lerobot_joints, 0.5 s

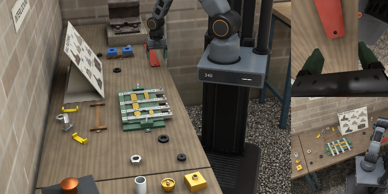R joints 106 34 120 0 26 48, -49 -371 69, 0 0 -100, -44 90 0, 80. Torso joints 541. Base. Camera 1736 211 874, -82 -30 -49, -32 95 -4
{"j1.pos": 106.4, "j2.pos": 34.1, "j3.pos": 119.7, "j4.pos": -0.1, "j5.pos": 26.1, "j6.pos": 47.8, "grip.pos": 85, "t1.pos": 540.6, "forward.pos": 0.0, "left.pos": 0.0, "turn_left.pos": 0.0}

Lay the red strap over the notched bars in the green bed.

{"j1.pos": 112.0, "j2.pos": 39.1, "j3.pos": 110.0, "j4.pos": 0.0, "j5.pos": 30.9, "j6.pos": 42.2, "grip.pos": 68, "t1.pos": 540.6, "forward.pos": -0.1, "left.pos": 0.0, "turn_left.pos": 0.0}
